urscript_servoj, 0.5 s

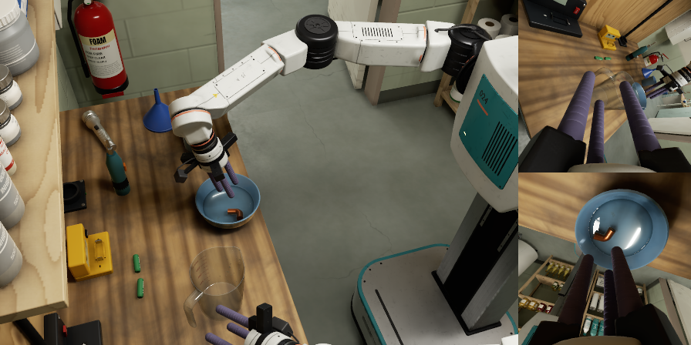R joints 93 24 85 55 67 121 108, 712 -159 112, -27 13 -95, 84 -45 -30, 34. L joints 109 50 54 78 6 -36 -12, 816 225 187, 53 -73 -43, -16 -59 79, 46. Torso joints 784. Camera 861 642 1117, -18 -63 -76, -96 28 0
servoj([1.6167, 0.4226, 1.4889, 0.9617, 1.1711, 2.1152, 1.8829]) # right
rq_move(181) # right
servoj([1.8990, 0.8707, 0.9391, 1.3555, 0.1104, -0.6306, -0.2104]) # left
rq_move(155) # left
set_torso([0.784])

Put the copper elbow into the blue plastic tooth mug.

servoj([1.5663, 0.4179, 1.5038, 0.9778, 1.1739, 2.0544, 1.9016]) # right
servoj([1.8982, 0.8703, 0.9395, 1.3544, 0.1110, -0.6316, -0.2106]) # left
